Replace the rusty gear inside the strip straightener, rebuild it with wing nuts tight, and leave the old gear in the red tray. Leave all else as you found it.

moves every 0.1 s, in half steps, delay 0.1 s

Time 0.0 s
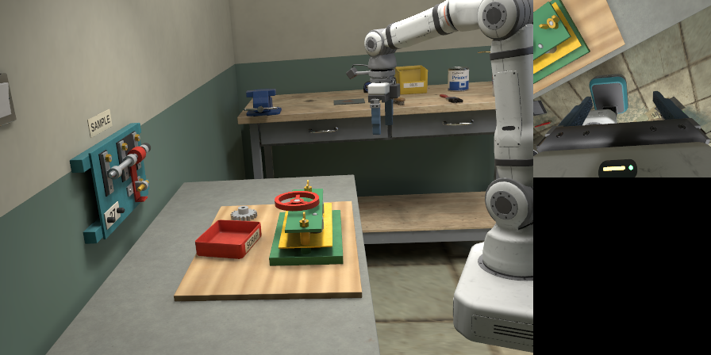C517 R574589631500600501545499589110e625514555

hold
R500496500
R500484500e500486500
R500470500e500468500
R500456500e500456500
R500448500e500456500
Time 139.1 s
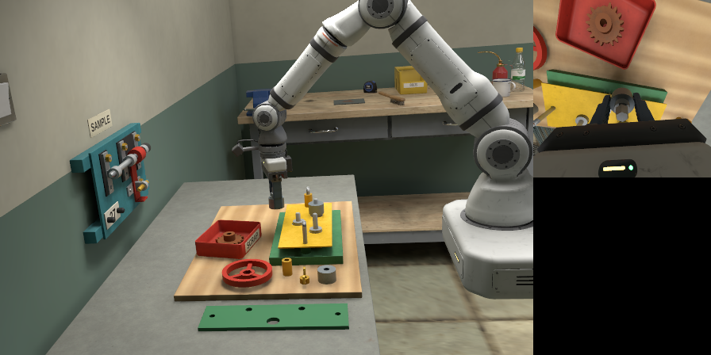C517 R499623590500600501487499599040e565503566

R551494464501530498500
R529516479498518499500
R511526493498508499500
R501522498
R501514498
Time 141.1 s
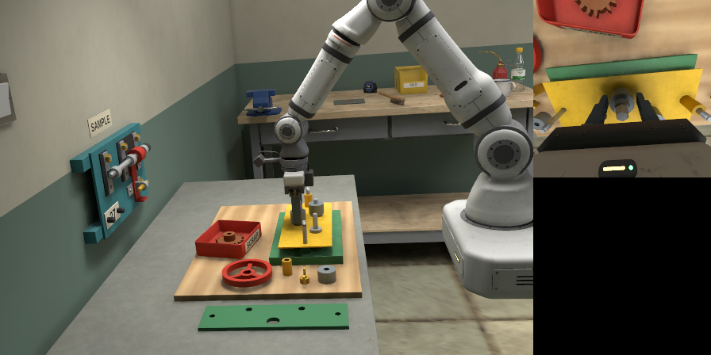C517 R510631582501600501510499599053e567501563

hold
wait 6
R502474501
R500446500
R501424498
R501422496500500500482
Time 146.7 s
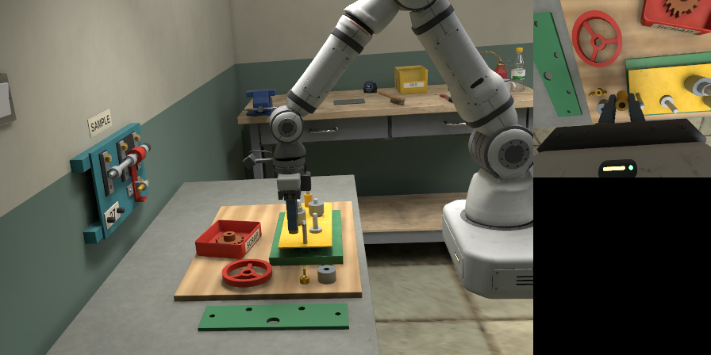C517 R506618543499600500509500600021e574495544

R526498535
R512522517
R503528505
R502520501
R500514500
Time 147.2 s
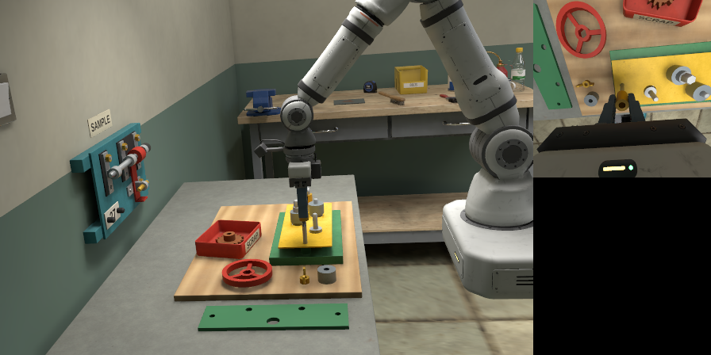C517 R512617550500600500509500600021e578493547

R500518500
R500518500
R500512500
R500504500
hold
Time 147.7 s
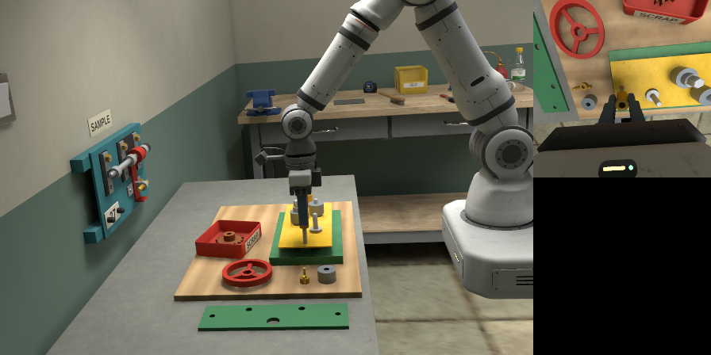C517 R512621551500600500509500600021e576494547

R500500500
hold
R503502500
R501520498
R500538500
R500540500
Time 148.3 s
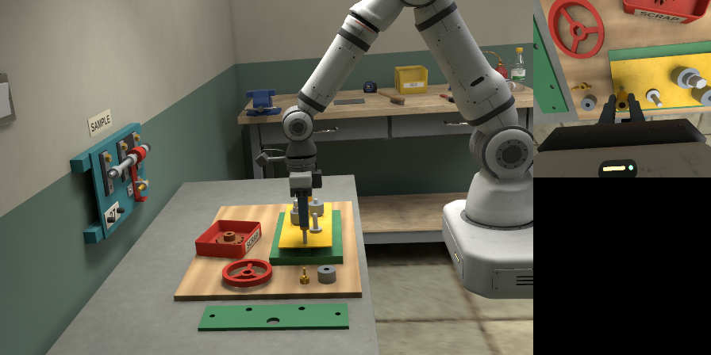C517 R512623550500600500509500600021e574495547

R500528500
R500518500
R500512500
R500508500
R502506501500500500515
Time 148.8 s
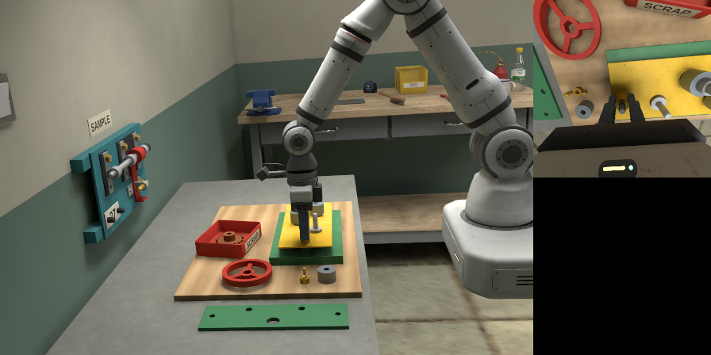C517 R512630550500600500509500600021e569498547

hold
hold
hold
hold
hold
R500474497500500500518
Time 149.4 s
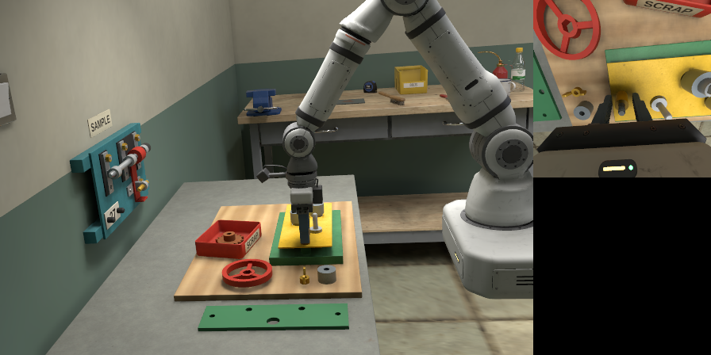C517 R512631551500600500509500600036e568498548

R502450494
R506432487
R509434476
R516458454
R525490436
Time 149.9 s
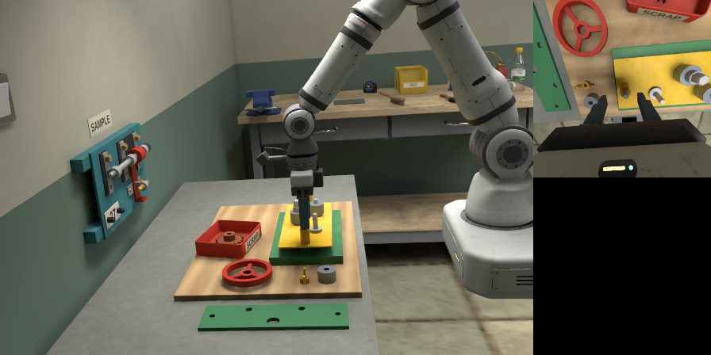C517 R513619548500600500509500600054e578493546

R527526427
R526552429
R525566436
R522568443
R515560461
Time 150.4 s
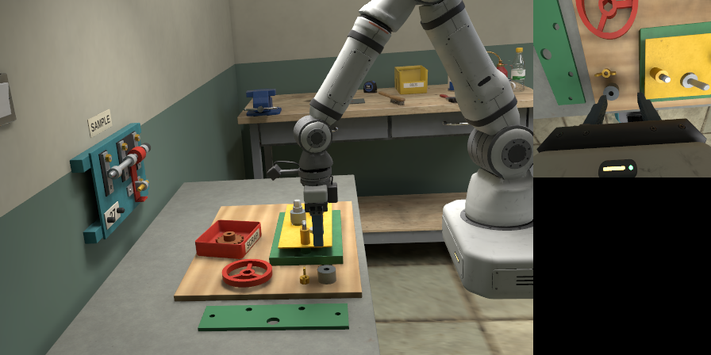C517 R519626530500600501509499600054e576494538

R510550477
R505530491
R501512498
R500502500
hold
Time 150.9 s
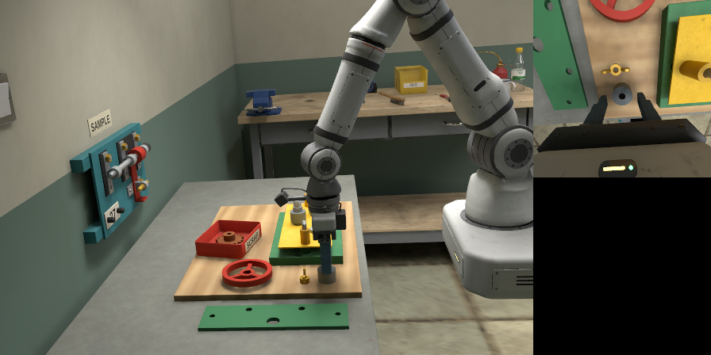C517 R521637524500600500509500600054e569498534

hold
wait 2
R500514500
R500528500
R500530500
R500522500
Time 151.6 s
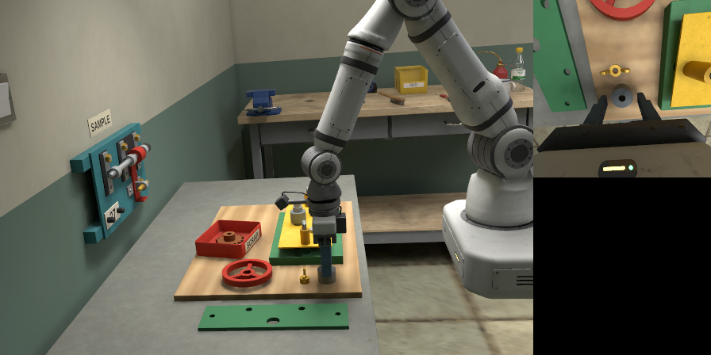C517 R521640524500600500509500600054e567500534

R500512500
R500508500
R500504500
R500502500
hold
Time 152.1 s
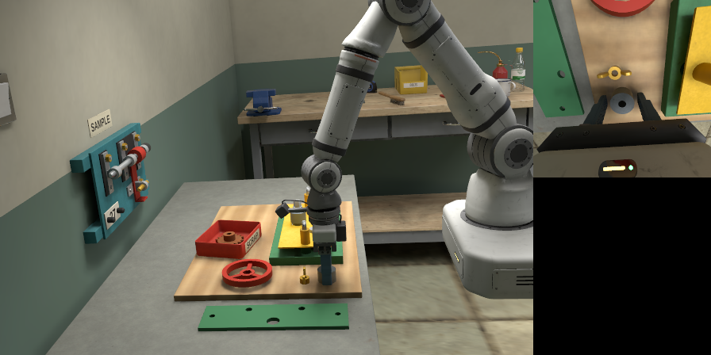C517 R521643524500600500509500600054e564502533

R500500500500500500460
R500500500500500500460
R500500500500500500460
hold
R500498500500500500460
R500498500500500500490
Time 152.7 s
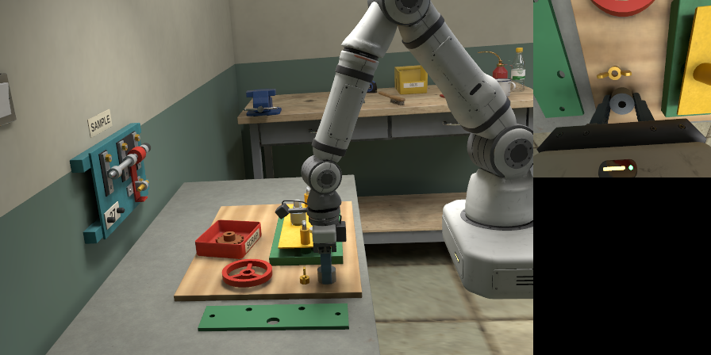C517 R521644524500600500509500600040e564502533

R500498500500500500490
R500498500500500500490
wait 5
R501470506
R500438516
R499418540
R498416564
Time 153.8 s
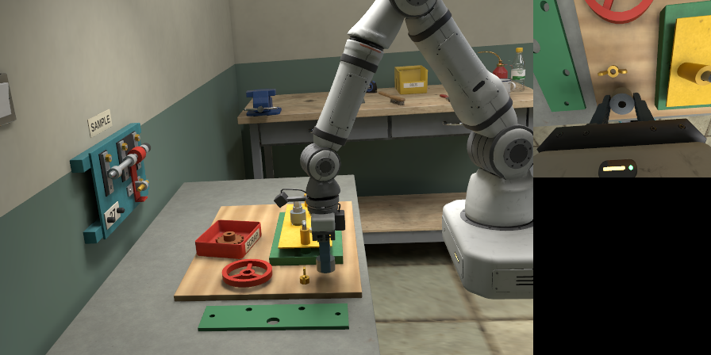C517 R521636527500600500509500600039e568499535

R495420580
R496426589
R496440599
R494456605
R493480606
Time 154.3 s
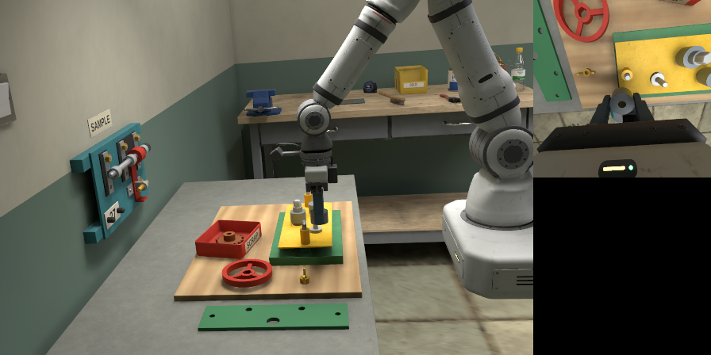C517 R520617549500600500509500600039e583490546

R495500600
R497520572
R497530539
R499528514
R499518504
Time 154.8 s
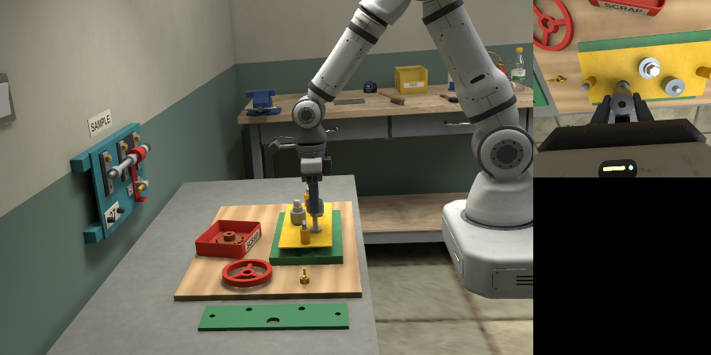C517 R519620567500600500509500600039e581492554

R502514501
R500512500
hold
hold
hold
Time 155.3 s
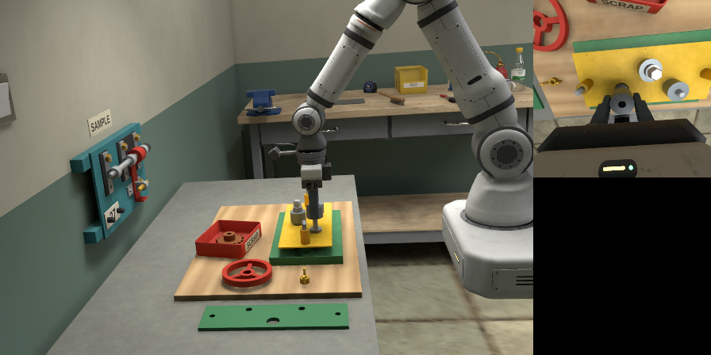C517 R519623568500600500509500600039e578493554

R501516498
R501530498
R500532500
R500522500
R502514501
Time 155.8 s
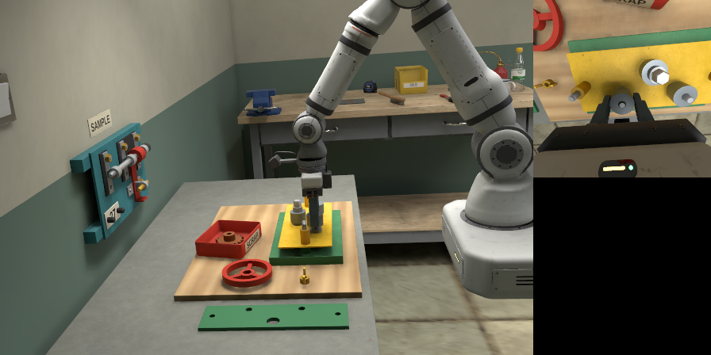C517 R519629568500600500509500600039e575495555

R500508500
R500504500
R500504500500500500514
hold
hold
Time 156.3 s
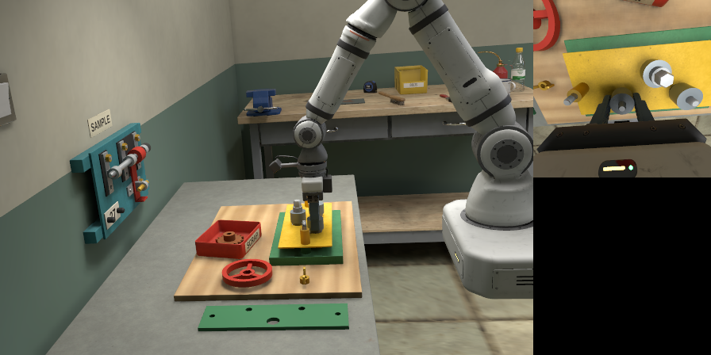C517 R519631568500600500509500600039e573496556

hold
hold
hold
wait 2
R501474498
R500446497500500500540
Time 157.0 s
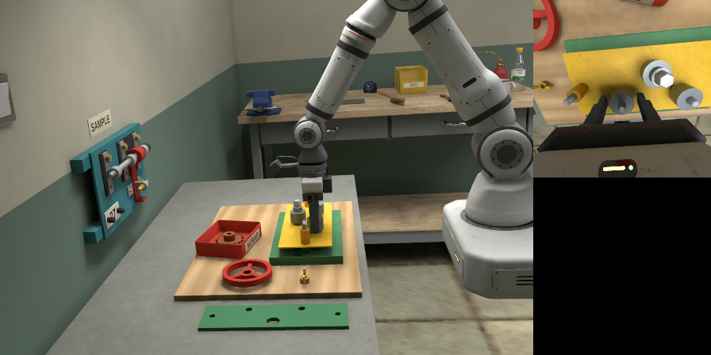C517 R519631568500600500509500600053e572496556

R496432486500500500540
R489438469500500500540
R477462441500500500535
R469482417
R463496402
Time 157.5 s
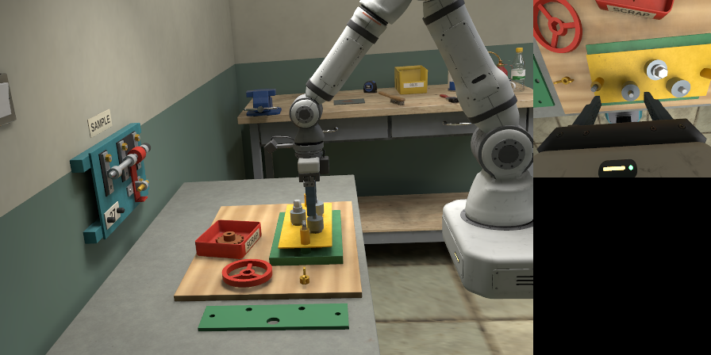C517 R517617561500600501509499600082e581492551

R462502399
R464506400
R464512400
R466526404
R468540408
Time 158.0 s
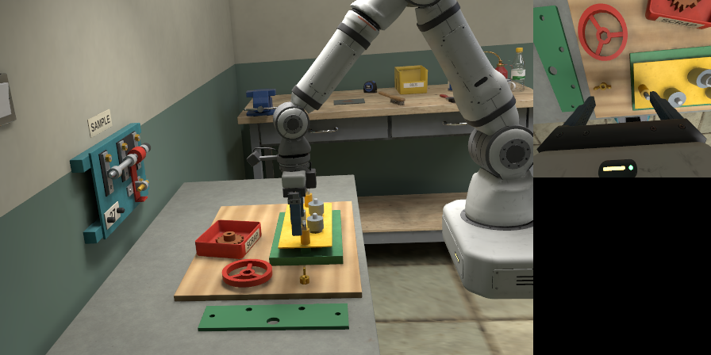C517 R507618535500600501509499600099e574495541

R468548411
R467550413
R467552413
R468554414
R470554418
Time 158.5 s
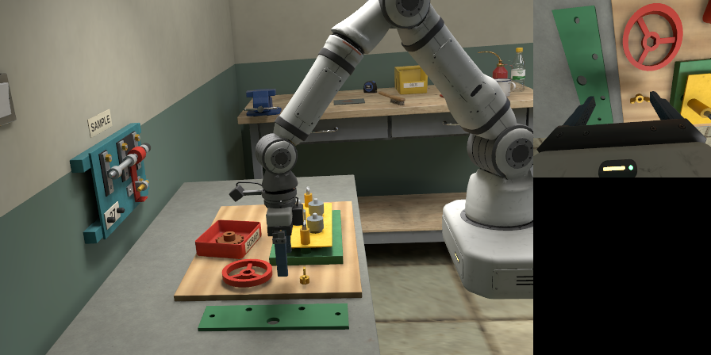C517 R498630512500600501509499600099e561505529

R473554425
R479550445
R488544467
R496528486
R499514494
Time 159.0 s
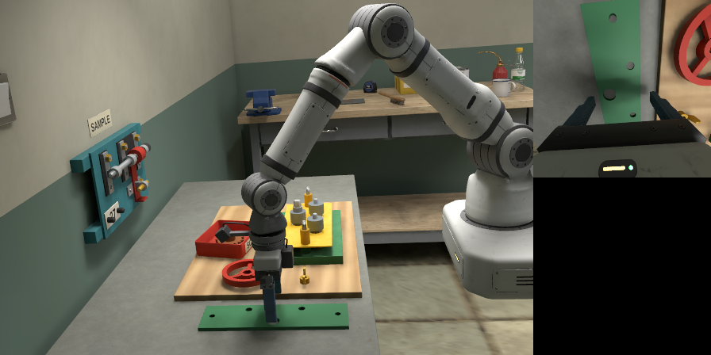C517 R492644495500600501509499600099e551516518

hold
hold
hold
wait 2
R502508501
R502516501
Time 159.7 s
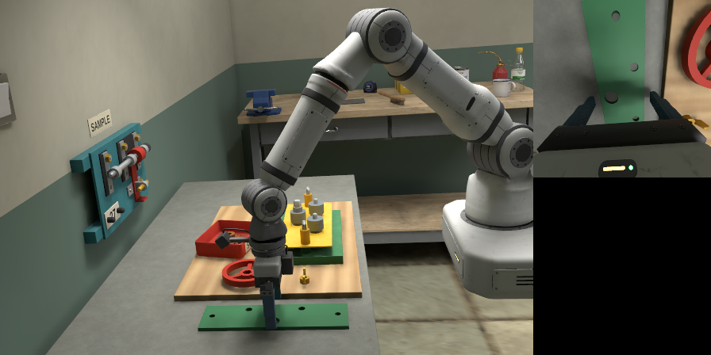C517 R492646495500600500509500600099e551518517

R500518500
R500512500
hold
hold
R500500500500500500460
R500500500500500500460
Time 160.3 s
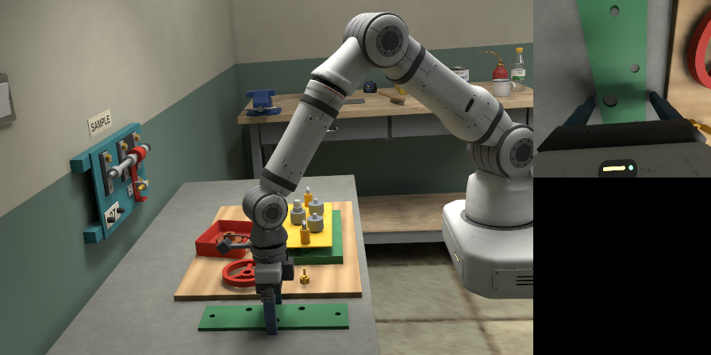C517 R492649495500600500509500600099e549519517

R500500500500500500460
R500500500500500500460
R500500500500500500460
R500500500500500500490
R500500500500500500490
R500500500500500500490
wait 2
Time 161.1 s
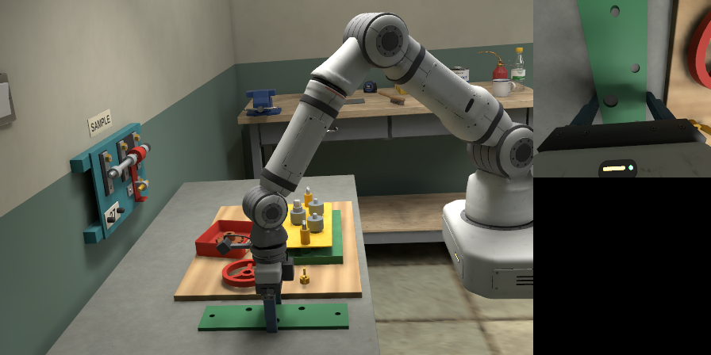C517 R492649495500600500509500600084e549519517

hold
hold
R504480511500504500500
R507458523500512500500
R509432540500520500500
R512422553500528500500
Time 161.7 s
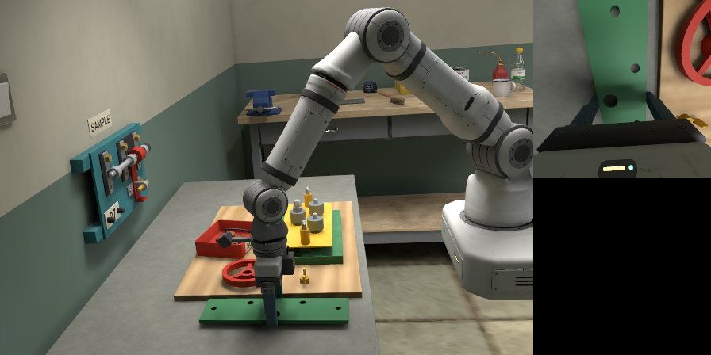C517 R493645498500600500515500599084e551517518

R515418565500532500500
R519428573500536500500
R521438577500540503500
R522446579502540501500
R519448579500540500500
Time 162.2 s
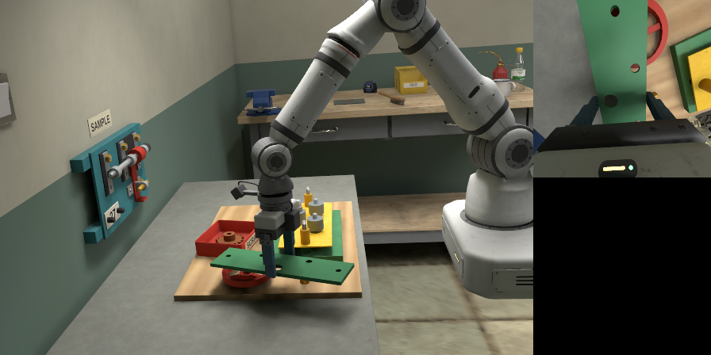C517 R497629516500600501546500589084e561505530

R519448579500540500500
R521450580500540500500
R521450580500540500500
R521458583500542500500
R522466586502544501500
